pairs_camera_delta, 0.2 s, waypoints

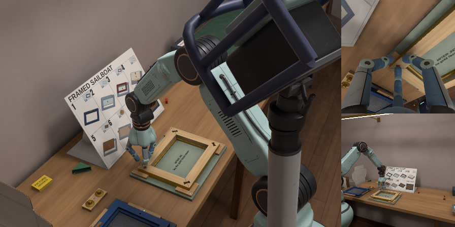R -97 161 1431, -1 81 59, 97 16 -20, 23, tips 0 -20 146, 17 10 146, -17 10 146. Base. Camera 1021, 0 -81 -59

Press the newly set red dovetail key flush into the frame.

position x=+0 y=+2 z=+1 rotation rx=-0.1 ry=+0.0 rz=+0.0 grip=+1 thumb thumb_x=+0 thumb_y=+0 thumb_z=+0 index index_x=+0 index_y=+1 index_z=+0 middle middle_x=-1 middle_y=+1 middle_z=+0 | base forward=+0 left=+0 turn_left=+0.0
